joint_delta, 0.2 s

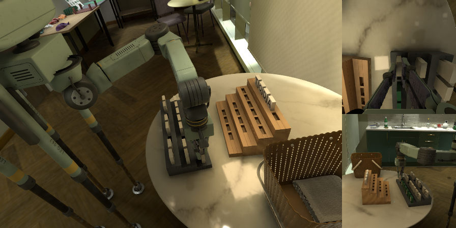R joints -33 100 91 117 82 84 4, 620 -189 820, 0 0 -100, -100 -5 0, 11. Torso joints 617. Base. Camera 596 -577 1346, -9 75 -65, 98 -6 -19

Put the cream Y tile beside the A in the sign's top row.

R501517472451467527550489 B500500500
